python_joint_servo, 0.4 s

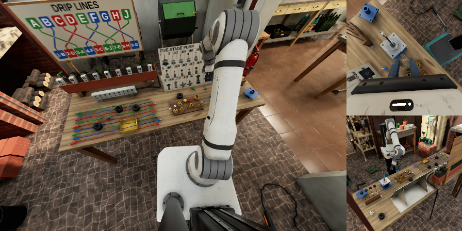R joints 7 38 90 -28 66 -56, 600 -165 240, -22 -40 -89, -89 45 1, 26. Torso joints 532. Base. Camera -8 146 788, 52 -3 -85, -5 -100 0
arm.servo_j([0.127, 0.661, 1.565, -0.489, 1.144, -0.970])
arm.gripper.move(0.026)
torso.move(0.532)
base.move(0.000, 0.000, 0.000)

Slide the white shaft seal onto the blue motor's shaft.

arm.servo_j([0.169, 0.598, 1.643, -0.577, 0.987, -1.225])
arm.gripper.move(0.016)
